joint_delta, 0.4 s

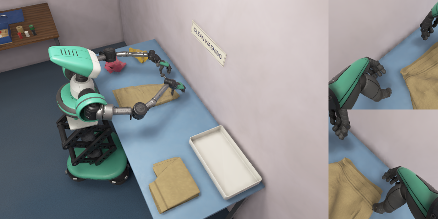R joints 84 19 -69 55 -122 57 -157, 728 -86 865, 0 8 -100, 97 23 2, 74, tips 15 3 125, 21 91 126, 4 92 125, -12 89 121, -27 89 109. L joints 87 25 -73 60 60 -59 30, 725 125 887, 0 -7 -100, -99 12 -1, 42, tips 15 -18 124, 21 -75 125, 4 -76 125, -13 -76 122, -27 -78 109. Torso joints 203. Base. Camera 20 -1277 2320, 29 57 -77, 90 -43 2

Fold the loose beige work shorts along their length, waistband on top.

R494499506487508486498485t500506500i500494500m500492500r500492500l500494500 L497440485434520541475502t500501500i500499500m500500500r500499500l500500500 T499 B500500500
